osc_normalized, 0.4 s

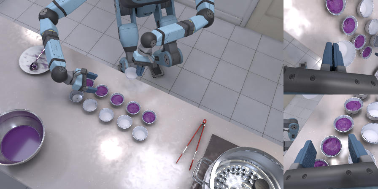R 615 -517 116, 20 84 -50, 97 -24 0, 71. L 629 -287 146, 38 -34 -86, -17 -94 30, 1. Camera 1347 -576 1249, -46 20 -86, 31 95 6

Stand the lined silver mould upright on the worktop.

[-0.030, -0.418, -0.106, 0.000, 0.000, 0.064, -0.80, 0.001, 0.002, 0.000, 0.000, 0.000, 0.000, 1.00]
